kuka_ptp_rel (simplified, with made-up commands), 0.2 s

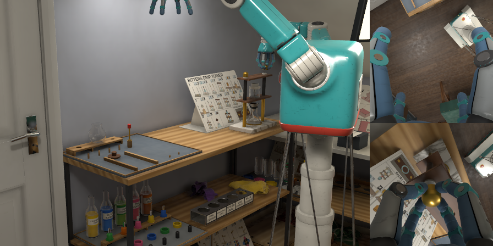R joints 62 100 -62 66 -77 94 77, 371 -688 1173, 0 0 -100, 7 100 0, 19, tips 0 -16 123, 16 0 123, 0 17 123, -17 0 123. L joints 138 32 -145 26 -18 115 -80, 504 240 1467, 0 0 -100, 1 -100 0, 126, tips 0 73 123, 73 0 123, 0 -73 123, -73 0 123. Torso joints 560. Base. Camera -188 1833 1493, 36 -90 -24, -93 -37 0

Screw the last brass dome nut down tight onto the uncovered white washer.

R: PTP_REL {A1 0.14, A2 -0.75, A3 -0.02, A4 -0.85, A5 -0.38, A6 0.03, A7 -0.18}
R: GRIP(4.5)
L: PTP_REL {A1 -0.25, A2 -0.15, A3 0.01, A4 -0.50, A5 0.00, A6 0.21, A7 -0.11}
